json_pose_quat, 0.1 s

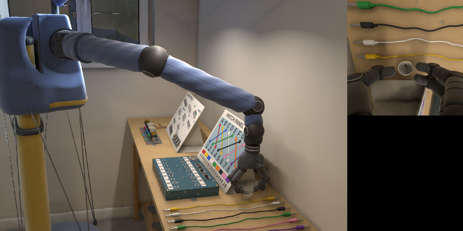R 627 -973 900, -1 0 -100, -96 29 1, 43, tips 0 -34 159, 15 32 160, -15 32 160. Base. Camera -225 -1920 1566, 45 85 -27, 89 -46 2
{"arm": {"position": [0.627, -0.973, 0.900], "rotation": [0.002, 0.597, -0.803, -0.003], "gripper": 0.043, "thumb": [0.000, -0.034, 0.159], "index": [0.015, 0.032, 0.160], "middle": [-0.015, 0.032, 0.160]}, "base": [0.000, 0.000, 0.000]}

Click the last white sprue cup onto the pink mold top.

{"arm": {"position": [0.627, -0.974, 0.889], "index": [0.015, 0.033, 0.160]}}
